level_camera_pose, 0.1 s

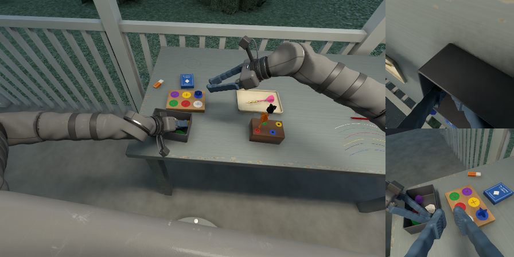R 71 424 477, -77 59 26, 30 -3 95, 14. L -42 584 419, 49 69 53, -86 48 17, 8. Camera 615, 0 83 56, 100 0 0
R518606369423559526530497595014 L490646355549569553414548517008

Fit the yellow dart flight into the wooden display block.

L490646355549569553414548517000
